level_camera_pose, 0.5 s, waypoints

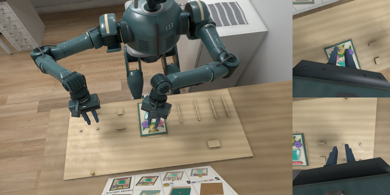R -269 749 332, 9 95 -30, -96 1 -28, 24. L -12 773 323, -16 93 -34, -90 0 43, 22. Base. Camera 851, -5 86 50, 100 5 0
R433687333509595470404501472024 L497693331484593466410500543022 B500500500

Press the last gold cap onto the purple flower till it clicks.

R433688312505595468401500485024 L517684339490594467404499529022 B499500500
